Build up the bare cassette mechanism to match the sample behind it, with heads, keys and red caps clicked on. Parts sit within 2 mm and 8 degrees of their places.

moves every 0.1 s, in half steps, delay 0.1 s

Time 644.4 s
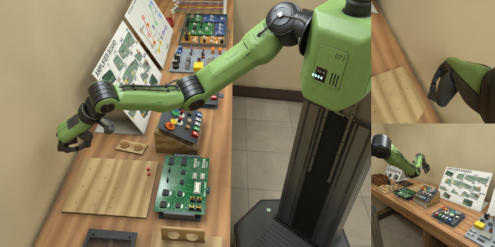C539 R413677442492597525404499471000t518535606i519556608m506545565r490542558e498655477

R553430438500480498500
R560454431500476498500
R563480426500472500500
R558498431500474500500
R548508443500478498500
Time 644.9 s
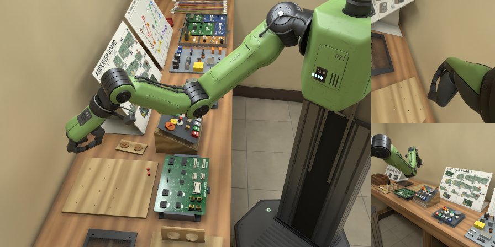C539 R427664425487597523412499452000t518535606i519556608m506545565r490542558e500656468

R532508462500484498500
R516504480
hold
hold
hold
B498500498
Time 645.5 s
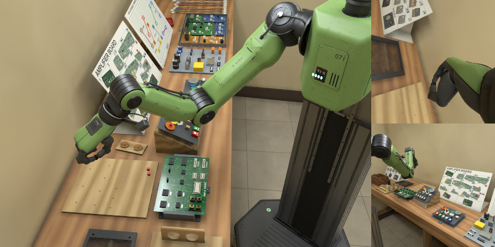C539 R433665419486597521417500445000t518535606i519556608m506545565r490542558e504658463

B491500493
B481500485
B470500481
B460500478
R505496503 B452500472
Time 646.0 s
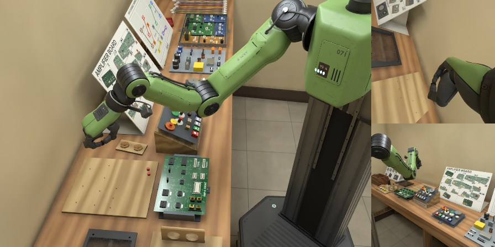C539 R437665440488597523413500451000t518535606i519556608m506545565r490542558e512658479

R503498501 B445501463
R501500504500500500500 B439501456
B434502451
B430502447
B428502444
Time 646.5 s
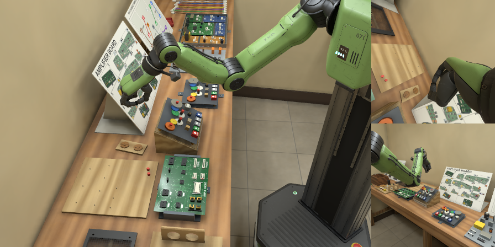C539 R457665484491597524406500465000t518535606i519556608m506545565r490542558e533658507

R502498499 B428502444
B430502442
B432502443
B436502446
B442502450
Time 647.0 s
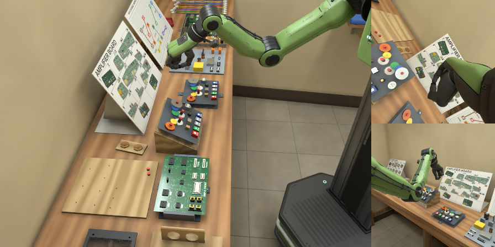C539 R492665536496597526401500484000t518535606i519556608m506545565r490542558e571658544

Rt502504499 B449501456
B457501464
B465500471
R497500497 B475500477
B486500487
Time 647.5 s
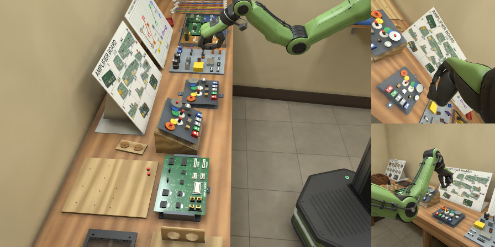C539 R520665566499597526400500498000t519535606i519555608m506545565r490542558e602658565

R496502496
R494504497
hold
hold
hold
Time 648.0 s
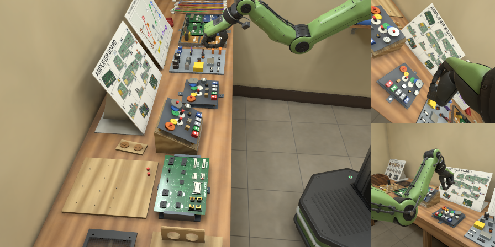C539 R522665569500597526400500499000t519535606i519555608m506545565r490542558e606658567

hold
hold
R480496503
R462496508500498500500
R449520510500496500500
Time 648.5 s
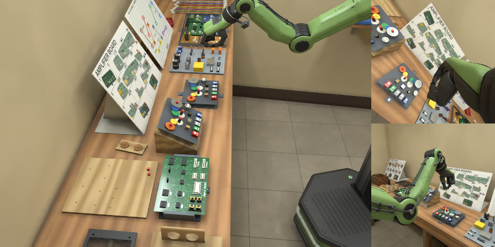C539 R519664570500597526400500499000t519535606i519555608m506545565r490542558e604656567

R446552510
R453584508500496500500
R466600506500496503500
R480610503500496503500
R486606503500496503500
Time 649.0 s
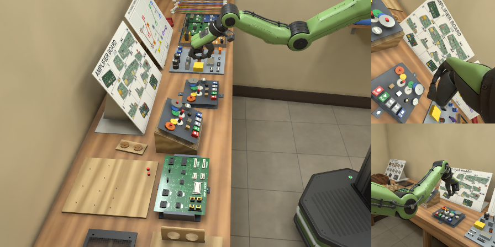C539 R509684572499597526400500496000t519535606i519555608m506545565r490542558e604656565

R490594502500496500500
R493578502500496500500
R496554499
R499538499
R499518499
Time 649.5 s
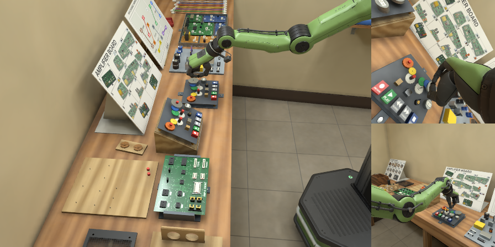C539 R507702572498597526400500493000t519535606i519555608m506545565r490542558e605657564

hold
hold
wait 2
R506512497500498500500
R508522494
R507526496
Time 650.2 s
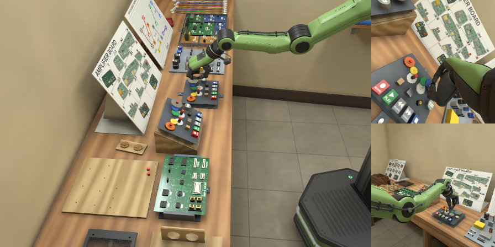C539 R507704572498597526400500493000t519535606i519555608m506545565r490542558e605657564

R504522498
hold
hold
Rt500505498
hold
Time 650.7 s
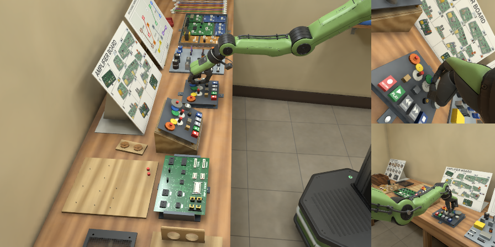C539 R508708571498597526400500492000t519535606i519555608m506545565r490542558e606659564

hold
R500500500
R500502500
R499504501
R499504501
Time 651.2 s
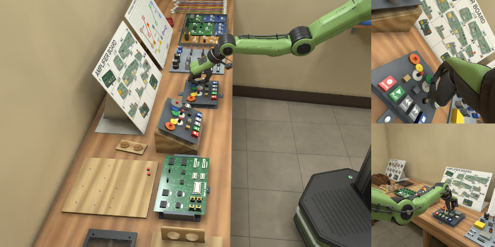C539 R508709571498597526400500492000t518535607i519556608m506545565r490542558e606659564

R499506499
R500508500500498500500
R500506500
hold
R500502500500500500500
